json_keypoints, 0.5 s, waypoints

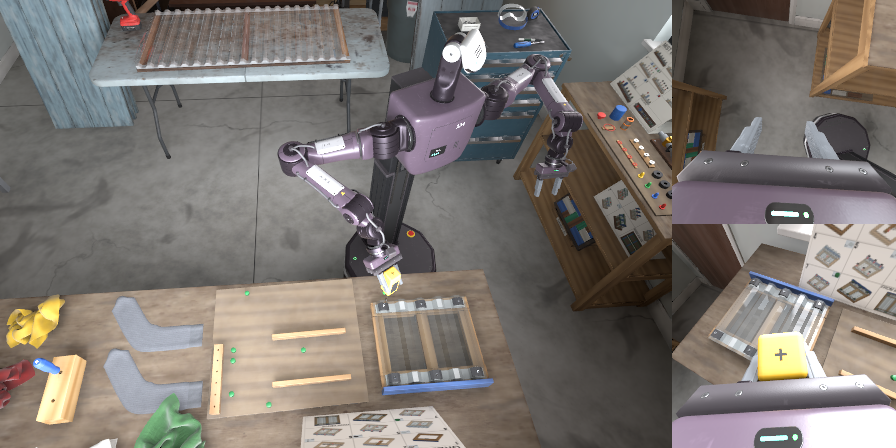R 444 -381 247, 66 9 -75, 13 -99 -1, 42. L 356 386 204, 35 -12 -93, -34 -94 -1, 62. Base. Camera 868 -822 1404, -51 27 -82, 45 89 2
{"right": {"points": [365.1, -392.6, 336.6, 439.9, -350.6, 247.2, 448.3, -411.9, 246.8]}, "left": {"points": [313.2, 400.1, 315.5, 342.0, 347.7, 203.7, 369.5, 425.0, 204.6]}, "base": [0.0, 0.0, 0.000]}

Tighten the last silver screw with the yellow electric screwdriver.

{"right": {"points": [363.1, -393.6, 325.1, 438.5, -356.3, 235.7, 445.7, -408.0, 235.5]}, "left": {"points": [312.5, 400.3, 315.4, 341.4, 348.4, 203.3, 369.0, 425.6, 204.7]}, "base": [-0.2, -0.7, 0.000]}
